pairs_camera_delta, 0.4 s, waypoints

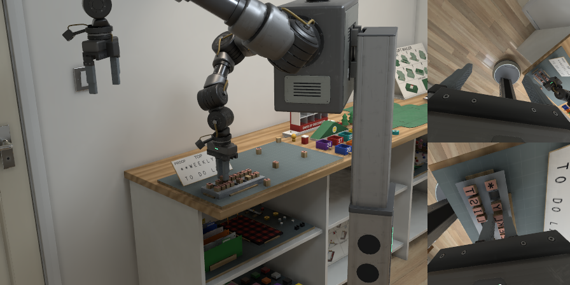R 33 117 1958, 4 95 30, -66 -20 73, 19. L -289 -154 1479, 4 95 30, 33 -29 90, 110. Base. Camera 750, -4 -95 -30

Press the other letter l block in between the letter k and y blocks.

R: position x=-1 y=+13 z=+4 rotation rx=+0.0 ry=+0.0 rz=+0.1 grip=-9 | L: position x=+0 y=+0 z=+0
